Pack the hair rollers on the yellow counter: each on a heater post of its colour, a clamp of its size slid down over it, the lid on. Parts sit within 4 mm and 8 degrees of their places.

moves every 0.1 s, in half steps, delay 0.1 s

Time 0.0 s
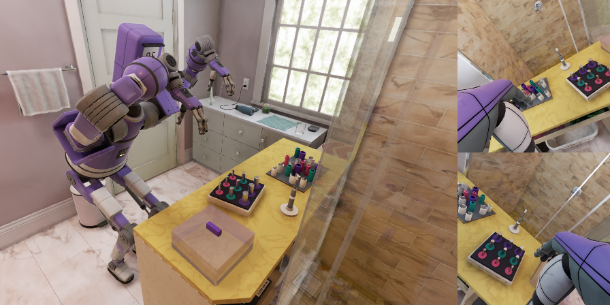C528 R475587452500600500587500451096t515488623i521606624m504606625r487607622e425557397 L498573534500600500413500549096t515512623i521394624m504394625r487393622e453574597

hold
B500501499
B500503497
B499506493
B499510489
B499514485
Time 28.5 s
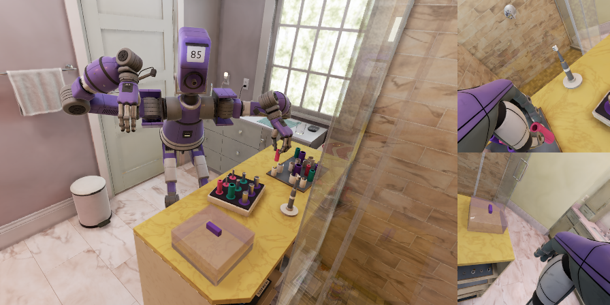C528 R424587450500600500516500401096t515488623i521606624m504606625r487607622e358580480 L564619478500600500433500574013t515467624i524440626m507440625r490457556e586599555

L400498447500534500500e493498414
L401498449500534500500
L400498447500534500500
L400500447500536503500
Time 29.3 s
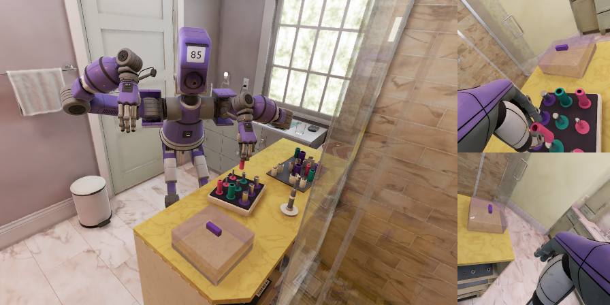C528 R424587450500600500516500401096t515488623i521606624m504606625r487607622e358580480 L523619456500600500477500597013t515468625i524440626m507440625r490457556e576598519

L437510466499522502500
L459512477499514502500
L482508490499506502500t500490497
Lt500491497
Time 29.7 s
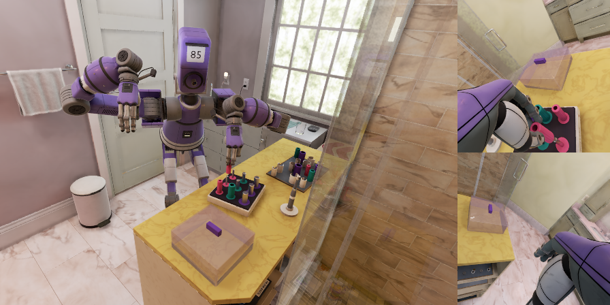C528 R424587450500600500516500401096t515488623i521606624m504606625r487607622e358580480 L513621451500600500488500599013t515468625i524440626m507440625r490457556e571599512

hold
hold
hold
L500510503
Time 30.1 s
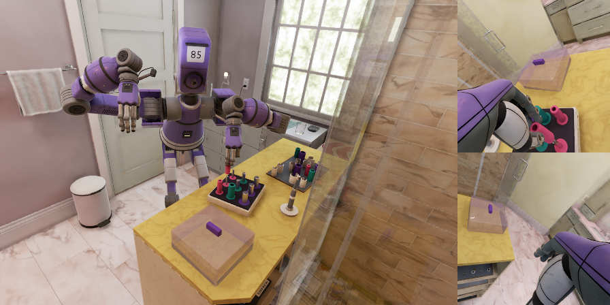C528 R424587450500600500516500401096t515488623i521606624m504606625r487607622e358580480 L513621451500600500488500599013t515467624i524440626m507440625r490457556e571600512

L500518503
L502524501
L502522501
L500526500
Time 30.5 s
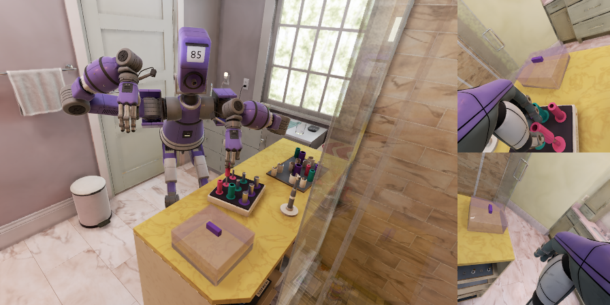C528 R424587450500600500516500401096t515488623i521606624m504606625r487607622e358580480 L513625451500600500488500599013t515467624i524440626m507440625r490457556e571601512

L500530500
L500534500
L500534500t500493498i500503499m500503499e505512507
L500534500t500498500i500501500m500501500e505510507
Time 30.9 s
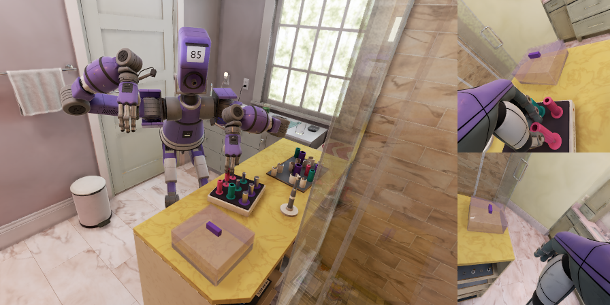C528 R424587450500600500516500401096t515488623i521606624m504606625r487607622e358580480 L513632451500600500488500599013t515468624i524440626m507440625r490457556e572605514

L500528500t500501500i500499500m500499500
L499516502t500501500m500499500
Lt500502500i500498500m500498500
L500502500t500502500i500497500m500497500
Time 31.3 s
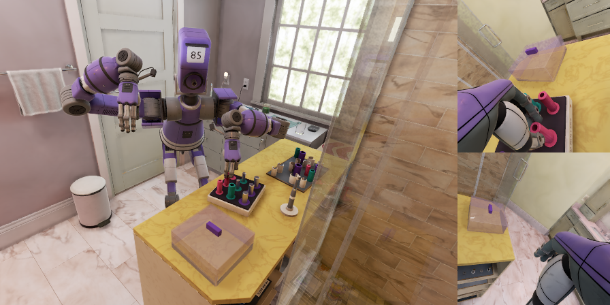C528 R424587450500600500516500401096t515488623i521606624m504606625r487607622e358581480 L513636452500600500488500599017t515469625i524438626m507438625r490457556e573607515

Lt500505500i500493500m500494500r500501502
Lt500505500i500493500m500494500r500501505
Lr500502506
Lr500501506
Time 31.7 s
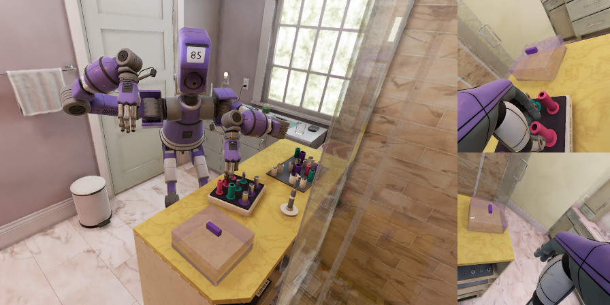C528 R424587450500600500516500401096t515488623i521606624m504606625r487607622e358581480 L513636451500600500488500599029t515474625i524431626m507431625r490459560e573607515

Lr500501505
L500490500
L500472500i500501500r500500502
L513454503t500504500i500497500m500497500
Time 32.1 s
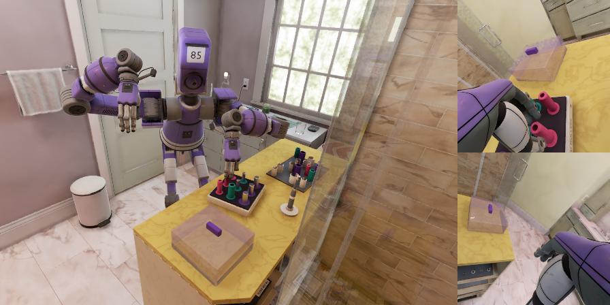C528 R424587450500600500516500401096t515488623i521606624m504606625r487607622e358581480 L513633451500600500488500599030t515475625i524431626m507431626r490460565e573606514

L542446513500496500500
L574454522500490500500
L595480527500486500500
L608500531500486500500e540500591
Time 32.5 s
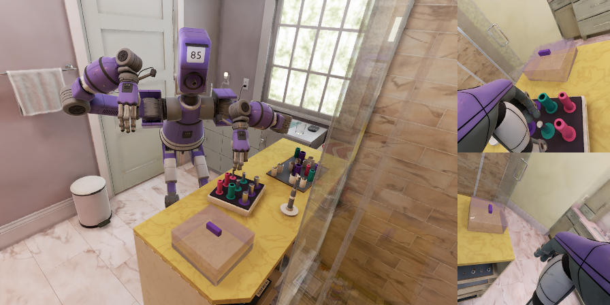C528 R424587450500600500516500401096t515488623i521606624m504606625r487607622e358581480 L526625455500600500482500598036t515479625i524428626m507428626r490460566e578603524

L607510532500486500500e537498598
L611512533501484498500
L609512534501484498500
L610512532500486500500
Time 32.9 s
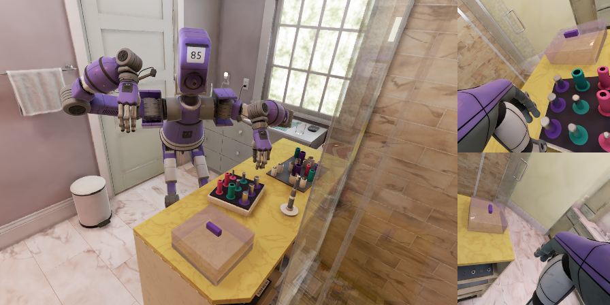C528 R424587450500600500516500401096t515488623i521606624m504606625r487607622e358581480 L549627462500600500472500596036t515479625i524428626m507428626r490460566e585603544

L610510532500486500500
L610510532500486500500
L610512532500484500500
L610512532500484500500
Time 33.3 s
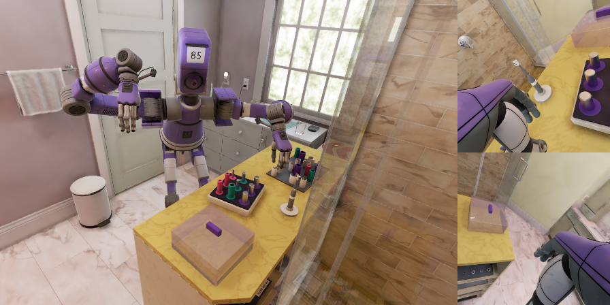C528 R424587450500600500516500401096t515488623i521606624m504606625r487607622e358581480 L572629469499600500462500593036t515479625i524428626m507428626r490460566e586602560

L611512533500484497500
L610512532500486497500
L607512532500486500500
L606514531500486500500
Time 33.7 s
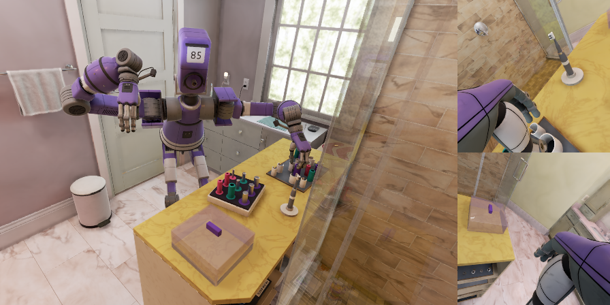C528 R424587450500600500516500401096t515488623i521606624m504606625r487607622e358581480 L595632476500600500452500588036t515479625i524428626m507428626r490460566e585600571

L598518530500486500500
L582522524500488500500
L559524517498492499500
L532520509500496497500
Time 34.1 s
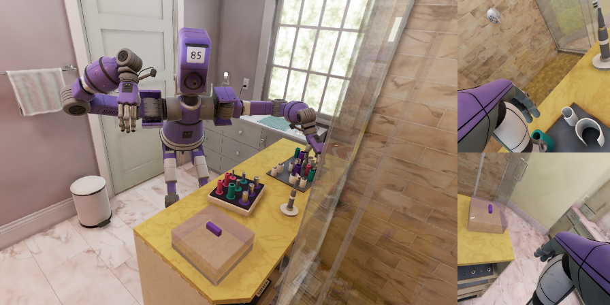C528 R424587450500600500516500401096t515488623i521606624m504606625r487607622e358581480 L612636481499600500445500584036t515479625i524428626m507428626r490460566e584600574

L513512503
hold
hold
hold
L500514500
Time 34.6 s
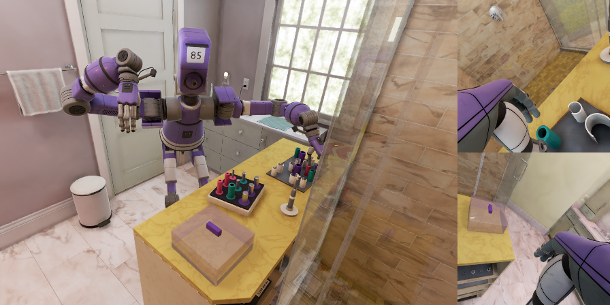C528 R424587450500600500516500401096t515488623i521606624m504606625r487607622e358581480 L614638481500600500445500583036t515479625i524428626m507428626r490460566e584600574

L498528499t500495500i500504500m500503500
L499534502t500490500i500510500m500509500
L500530500t500497499i499503499m500502499
L500520500t501493499i499504499m499504499r500500499
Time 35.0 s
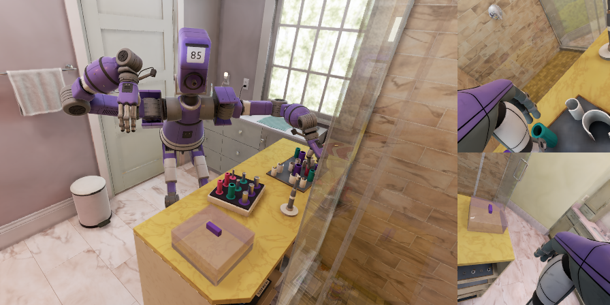C528 R424587450500600500516500401096t515488623i521606624m504606625r487607622e358581480 L614643481500600500445500583024t515473625i524434626m507434626r490460566e584600575

Lt500496500i500506500m500505500r500500501
Lt500497500i500504500m500504500
Lt500500499i500499500m500499500
Lt501494498i499500499m500500499r500500499
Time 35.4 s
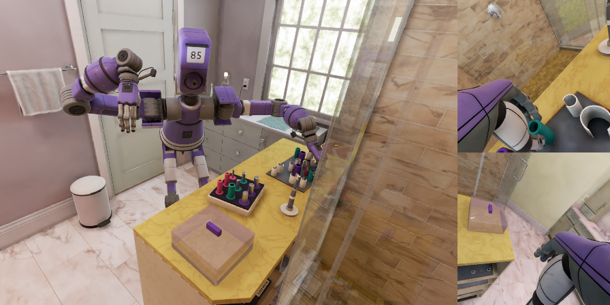C528 R424587450500600500516500401096t515488623i521606624m504606625r487607622e358581480 L614645481500600500445500583021t515472625i524437626m507436626r490460567e584600575

L500496500t501490498i499503499m500503499r500500497
L496480499t501489497i499505498m500505498
L488458495t501491498r500500497
L466438487t501490498i499506499m499506498r500500497
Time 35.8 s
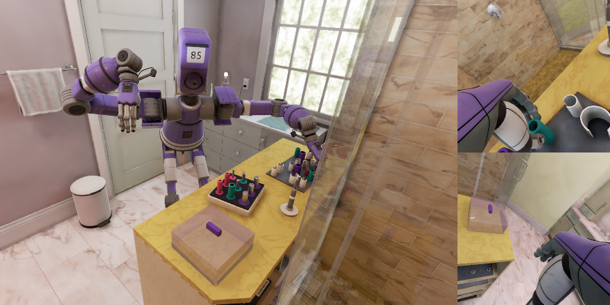C528 R424587450500600500516500401096t515488623i521606624m504606625r487607622e358581480 L613642481500600500445500583019t515469624i523435625m507435625r490460564e584600574

L443430477r500500497
L418438466r500500497
L402456460502502501500e510502455
L394474458t501490497r500499497e508504448
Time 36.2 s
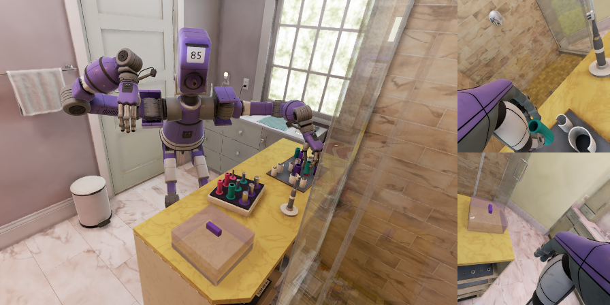C528 R424587450500600500516500401096t515488623i521606624m504606625r487607622e358580480 L600629476500600500445500583019t515469624i523436626m506436625r490460560e585600568

L394482458500502500500e506504444
L394490458
L391486455500502500500r500499498
L392488456
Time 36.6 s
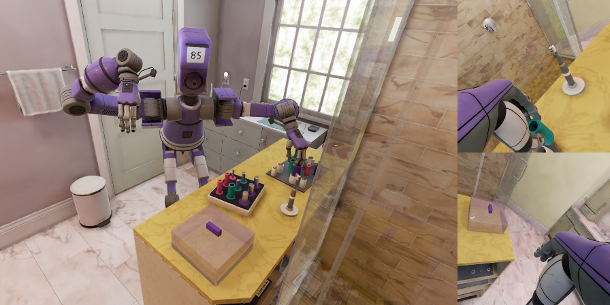C528 R424587450500600500516500401096t515488623i521606624m504606625r487607622e358581480 L578626467500600500446500584019t515469624i523436626m506436625r490459558e586602554

L391488455
L391488455499502502500e482494405
L392488456
L394486458500504500500
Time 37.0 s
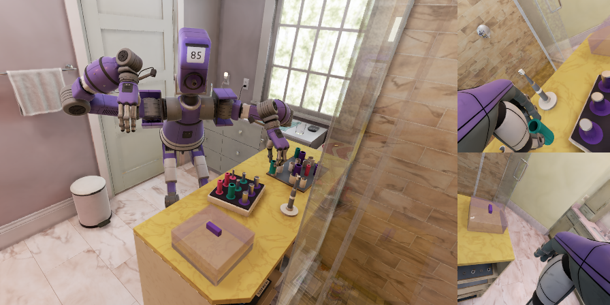C528 R424587450500600500516500401096t515488623i521606624m504606625r487607622e358580480 L555623458500600500447500585019t515469624i523436626m506436625r490458556e582601534

L392490456
L394492458502502501500e455478408
L405496463e457468425
L429500472e464478444
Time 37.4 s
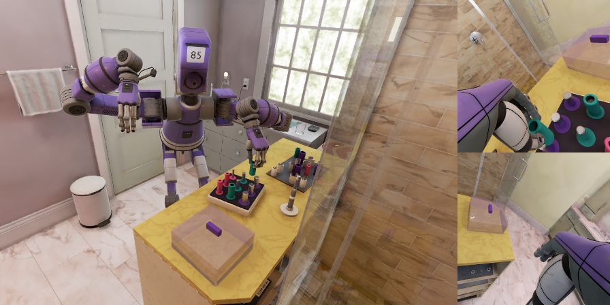C528 R424587450500600500516500401096t515488623i521606624m504606625r487607622e358581480 L532621449500600500448500586019t515469624i523436626m506436625r490458556e573597515

L453508481e476488466
L477508490e489494485
Le497496497
hold
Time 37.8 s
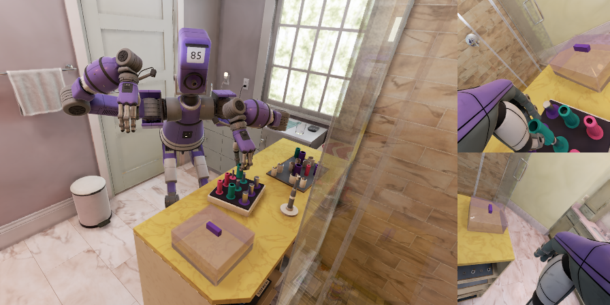C528 R424587450500600500516500401096t515488623i521606624m504606625r487607622e358581480 L524622445500600500448500586019t515469624i523436626m506436625r490458556e569595510

hold
hold
Lt500490497i500506498r500499500
L500500500
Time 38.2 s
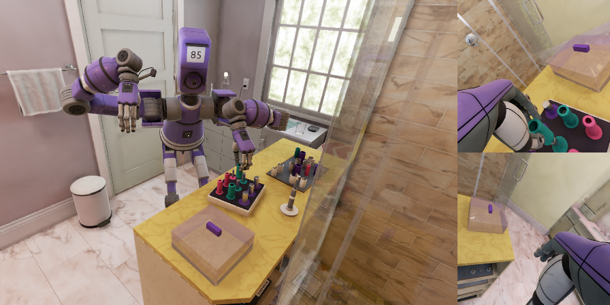C528 R424587450500600500516500401096t515488623i521606624m504606625r487607622e358580480 L524622445500600500448500586019t515469624i523436626m506436625r490458556e570595510

L500508500
L500518500
L500524500
L500522500
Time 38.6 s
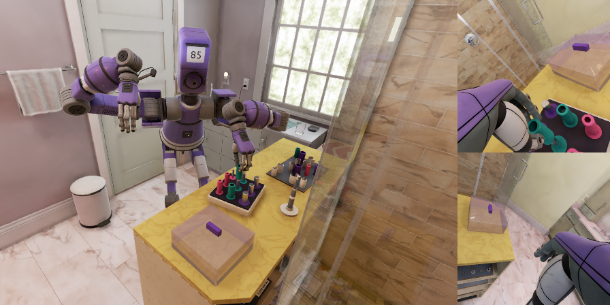C528 R424587450500600500516500401096t515488623i521606624m504606625r487607622e358580480 L524624445500600500448500586019t514470624i524437625m506436625r490457556e570597510

L500526500
L500528500
L500534500
L500536500t501492498i499504499m500503499
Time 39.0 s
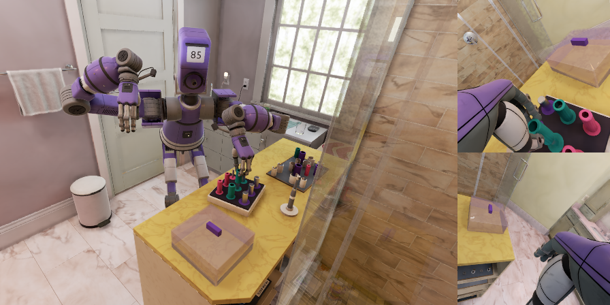C528 R424587450500600500516500401096t515488623i521606624m504606625r487607622e358580480 L524630445500600500448500586019t514470624i524437625m506436625r490457556e570600511

L500534500t500497500i500501500m500501500
L499528502t500501500i500499500m500499500
L500516500t500501500i500499500m500499500
Lt500502500i500498500m500498500
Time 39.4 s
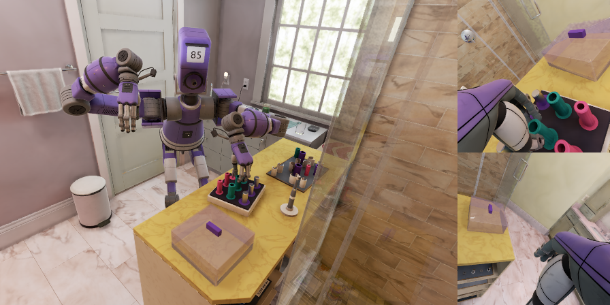C528 R424587450500600500516500401096t515488623i521606624m504606625r487607622e358580480 L524636445500600500448500586021t514471625i524436625m506435625r490457556e571603511

Lt500502500i500497500m500497500
Lt500506500i500494500m500494500r500501501
Lt501506500r500501505
Li500496500r500503506
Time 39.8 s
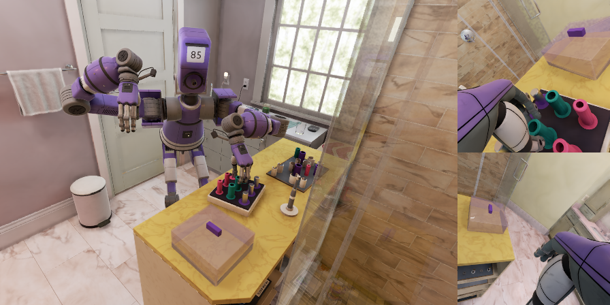C528 R424587450500600500516500401096t515488623i521606624m504606625r487607622e358580480 L524637445500600500448500586030t514475624i524431625m506430625r490457557e571604511

L500498500r500502507
L500482500m501500500r500501505
L502460501t500498500i500503500m501502500r500500504e500472500
L513436509500502500500t500495500i499502500r500500502
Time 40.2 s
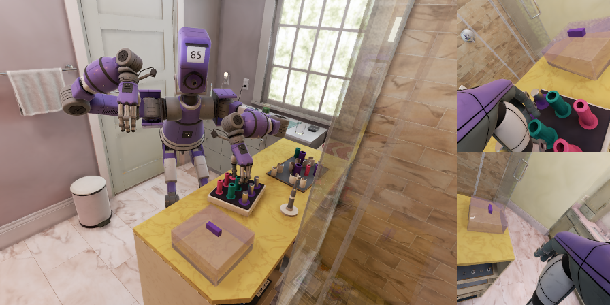C528 R424587450500600500516500401096t515488623i521606624m504606625r487607622e358580480 L524634445500600500448500586035t515478624i524428625m506428625r490460565e571601511

L531424516t500498500
L559444530500502500500i500501500m500501500
L584474544500504500500
L600500553500506500500
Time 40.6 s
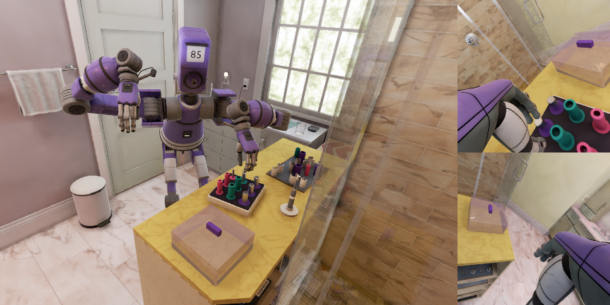C528 R424587450500600500516500401096t515488623i521606624m504606625r487607622e358580480 L532622450500600500450500586030t515476624i524431625m507430625r490460566e577597521

L602510554500506500500
L600516553500506500500
L602516554500504500500
L602518554500504500500
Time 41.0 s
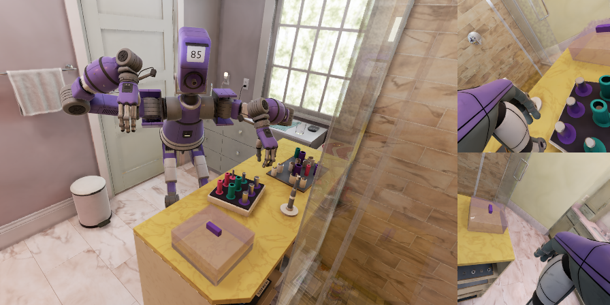C528 R424587450500600500516500401096t515488623i521606624m504606625r487607622e358580480 L554624461500600500453500589030t515476624i524431625m507431625r490460566e585600545

L602518554500506500500
L600516553501506498500
L599516551501504498500
L599516551500504500500
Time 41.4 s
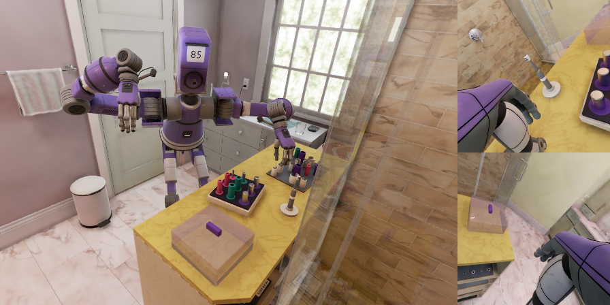C528 R424587450500600500516500401096t515488623i521606624m504606625r487607622e358580480 L575628472500600500457500590030t515476624i524431625m507431625r490460566e585600566

L602516554500504500500
L602516554500506500500e488494566
L602518554500506500500e487498555
L594522550500504500500e489502540
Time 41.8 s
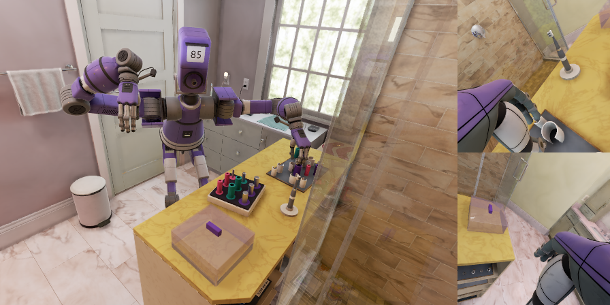C528 R424587450500600500516500401096t515488623i521606624m504606625r487607622e358581480 L596631483500600500460500592030t515476624i524431625m507431625r490460566e582598580

L585524545500504500500
L563526534
L540526521
L521518510
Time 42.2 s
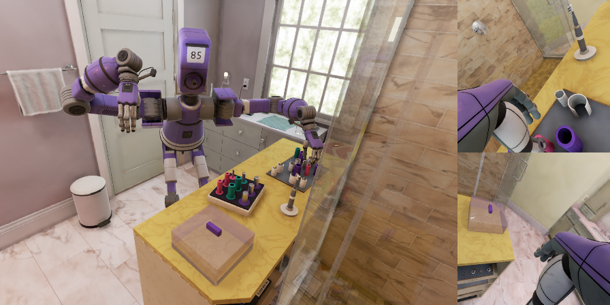C528 R424587450500600500516500401096t515488623i521606624m504606625r487607622e358581480 L611636492499600500463500593030t515476624i524431625m507431625r490460566e581598585

L507508504
hold
hold
hold
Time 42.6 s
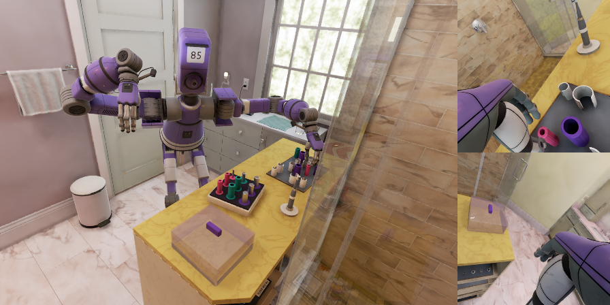C528 R424587450500600500516500401096t515488623i521606624m504606625r487607622e358581480 L613638493499600500463500593030t515476624i524431625m507431625r490460566e581598585

L498514499
L497528497t500497500i500503500m500503500
L497534497t500492500i500509500m500508500
L498530499500502500500i500507500m500506500
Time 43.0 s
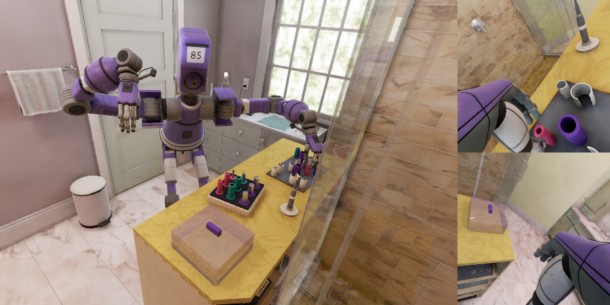C528 R424587450500600500516500401096t515488623i521606624m504606625r487607622e358581480 L613642492500600500463500593024t515473624i524435626m507434625r490460566e581598585

L500518500t500494499i499503499m500503499r500500499
Lt500499500i500502500m500502500r500499500
L500502500t500501500i500502500m499500500r500500501
Lt500497499m500502499r500500499
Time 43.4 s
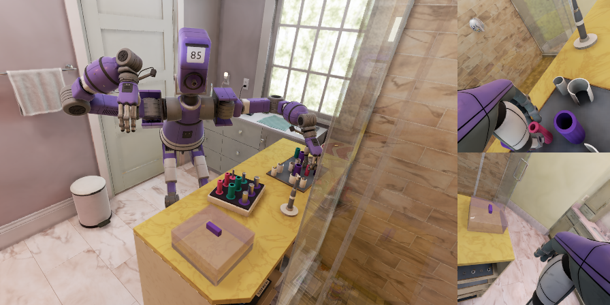C528 R424587450500600500516500401096t515488623i521606624m504606625r487607622e358581480 L613644492500600500463500593016t515469624i524439625m506438625r490459566e581598585

Lt501492498i499503499m500503499r500500497
L500498500t500495499i499501500m500502500
L500480500i500502499m500503499r500500497
L496458499t500495499i500503499r500500497
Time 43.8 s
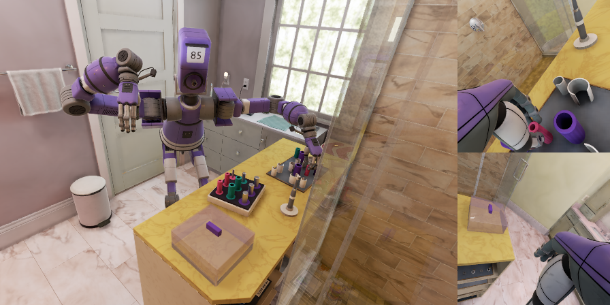C528 R424587450500600500516500401096t515488623i521606624m504606625r487607622e358581480 L613643492500600500463500593014t515468624i523440625m506438625r490459563e581598585

L488430495t500494498m500504498
L475410492t500493498r500500497
L454406486t500492498i499503499
L432416481m499504499r500499497
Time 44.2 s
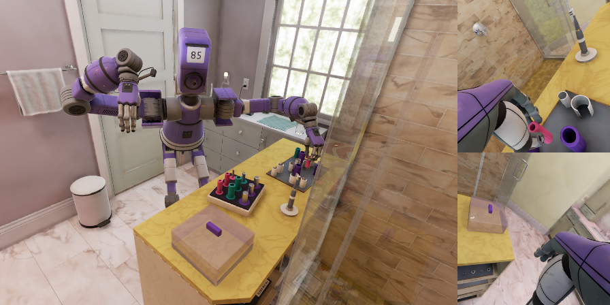C528 R424587450500600500516500401096t515488623i521606624m504606625r487607622e358581480 L607627491500600500463500593013t515467624i524440625m507438625r490459559e581597583

L413442475t501491498i499504499m499505499
L402464470m500506498r500499498
L393486468t501490497i499505498r500499498
L391496466500500500500m500506497
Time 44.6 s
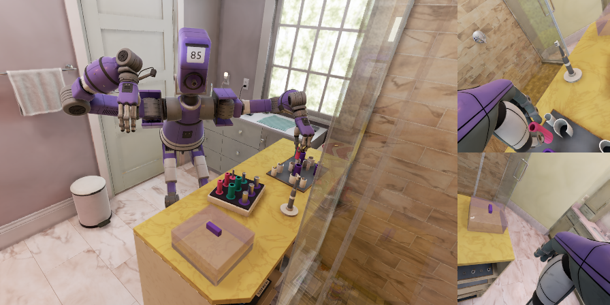C528 R424587450500600500516500401096t515488623i521606624m504606625r487607622e358581480 L587618485500600500463500593013t515467624i523441625m506439625r490458557e583598577

L393502468r500499499
L390504468e511502438
L390504468e511498430
L390502468e507496416
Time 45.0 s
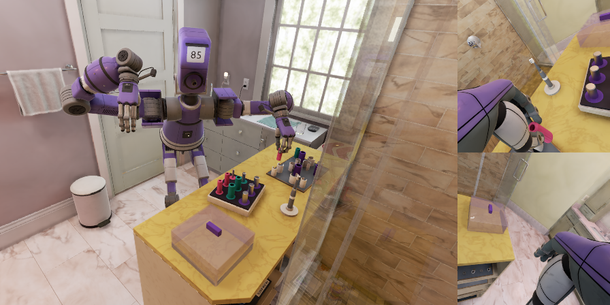C528 R424587450500600500516500401096t515488623i521606624m504606625r487607622e358580480 L565618478500600500463500593012t515467624i523441625m506439625r490457556e585598565

L389504467e502496403
L389504467
L393502468
L393502468
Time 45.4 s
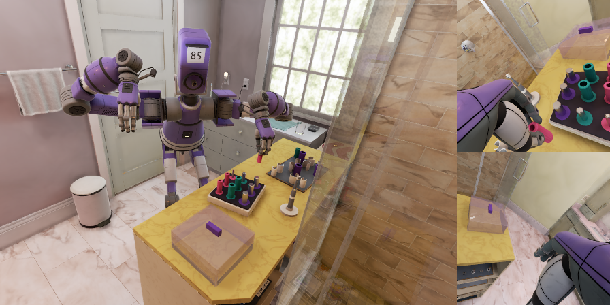C528 R424587450500600500516500401096t515488623i521606624m504606625r487607622e358581480 L542619471500600500463500593012t515467624i523441625m506439625r490457556e584597543

L394506469
L405510473e462486401
L428512479t499489497i500504499m500506498e468492427
L452514485e475496452
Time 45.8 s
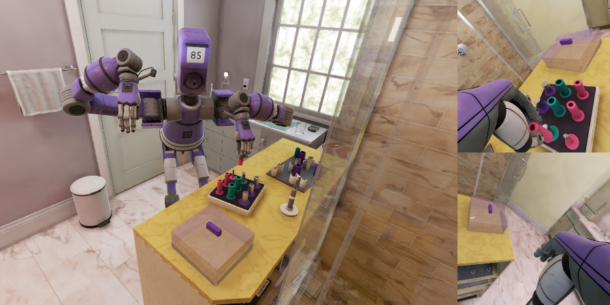C528 R424587450500600500516500401096t515488623i521606624m504606625r487607622e358580480 L523620466500600500463500593012t515467624i523441625m506439625r490457556e577595523

L477512493e488504477
hold
hold
hold
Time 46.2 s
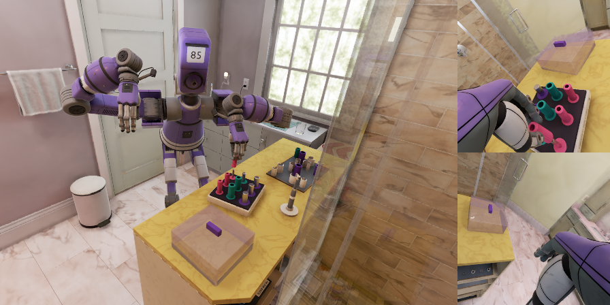C528 R424587450500600500516500401096t515488623i521606624m504606625r487607622e358581480 L520622465500600500463500593012t515467624i524441625m506438625r490457556e576596520

L502510501
L503518503
L502522501
L502522501
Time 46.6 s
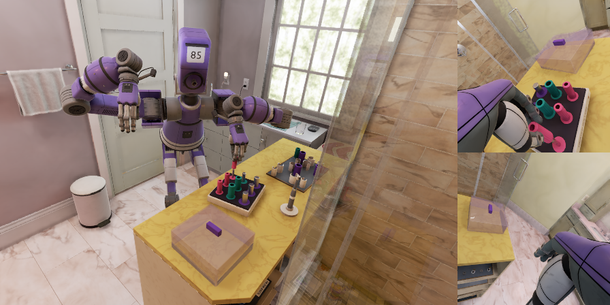C528 R424587450500600500516500401096t515488623i521606624m504606625r487607622e358581480 L520625465500600500463500593012t515467624i524441625m506438625r490457556e576597520

L500526500
L500530500
L498534499
L498536499t501492498i499502500m500506498
